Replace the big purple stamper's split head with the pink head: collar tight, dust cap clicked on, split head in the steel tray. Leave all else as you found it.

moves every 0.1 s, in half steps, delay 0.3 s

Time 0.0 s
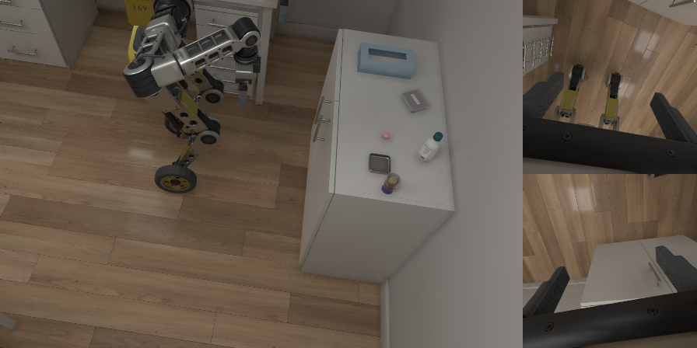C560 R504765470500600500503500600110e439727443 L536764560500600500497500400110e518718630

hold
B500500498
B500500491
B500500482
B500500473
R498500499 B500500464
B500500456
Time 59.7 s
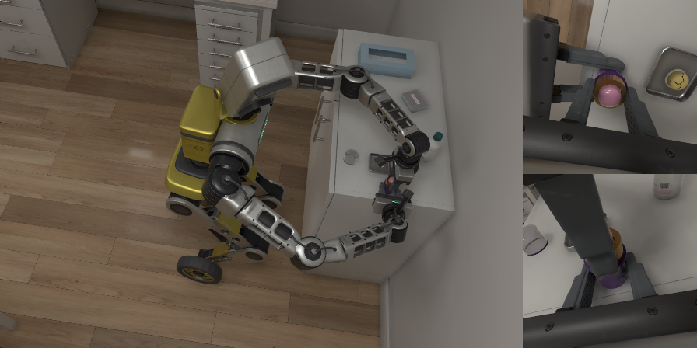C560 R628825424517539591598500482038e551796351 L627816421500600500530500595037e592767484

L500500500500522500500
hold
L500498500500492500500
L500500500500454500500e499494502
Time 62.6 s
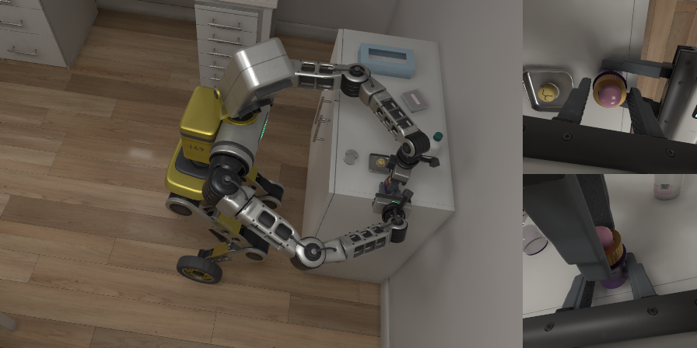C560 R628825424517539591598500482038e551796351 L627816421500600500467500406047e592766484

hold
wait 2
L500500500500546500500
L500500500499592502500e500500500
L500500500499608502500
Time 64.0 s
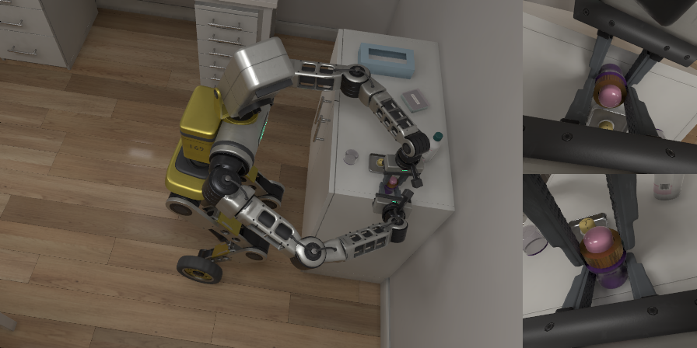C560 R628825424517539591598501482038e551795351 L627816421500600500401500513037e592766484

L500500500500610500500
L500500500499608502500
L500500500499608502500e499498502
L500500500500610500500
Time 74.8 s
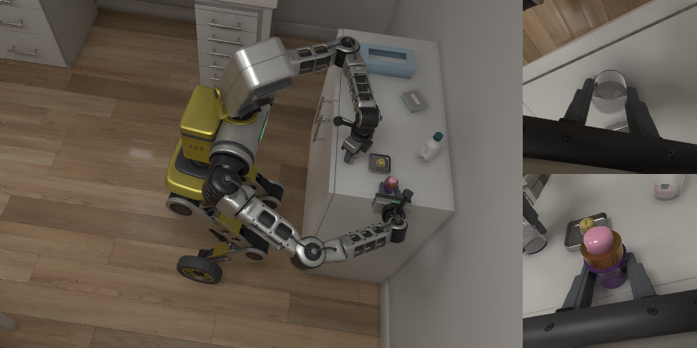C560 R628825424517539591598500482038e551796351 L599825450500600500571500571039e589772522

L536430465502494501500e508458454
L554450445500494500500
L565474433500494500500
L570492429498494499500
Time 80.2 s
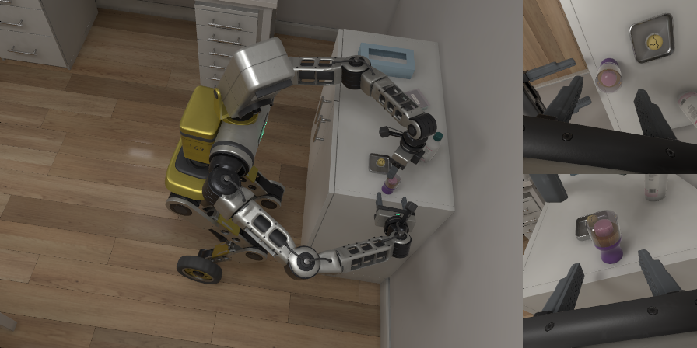C560 R625814406517540590598500482070e545790341 L623795424500600499563501578065e591757487

Re499492497
L500500500
L500500500500500500500
hold
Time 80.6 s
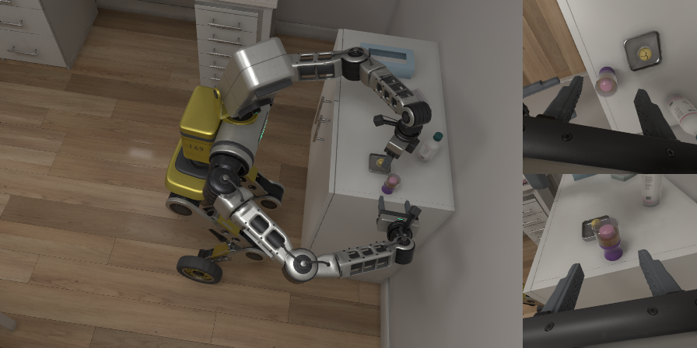C560 R624810402517540590598500482070e544787339 L619790427500600500563500578065e591755491

hold
hold
hold
hold
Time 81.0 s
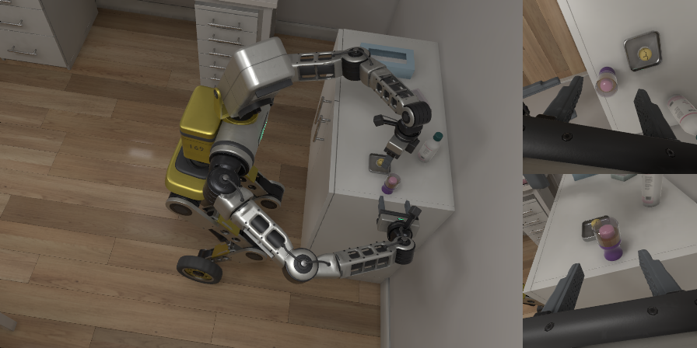C560 R624810402517540590598500482070e544787339 L619790427500600500563500578065e591754491

hold
hold
hold
hold
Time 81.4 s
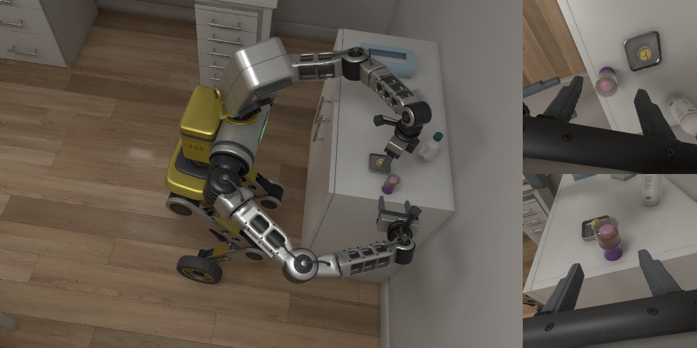C560 R624810402517540590598500482070e544787339 L619790427500600500563500578065e591755491

hold
hold
hold
hold
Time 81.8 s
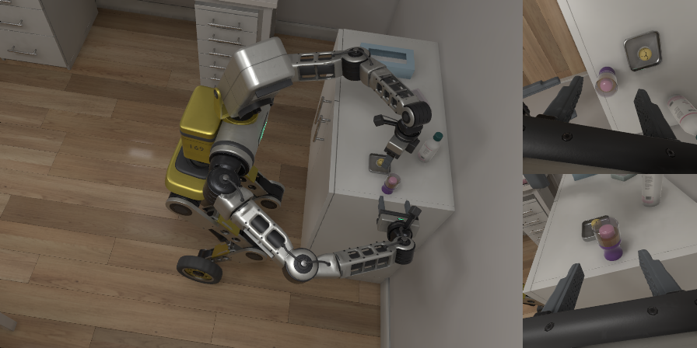C560 R624810402517540590598500482070e544787339 L619790427500600500563500578065e591755491

done
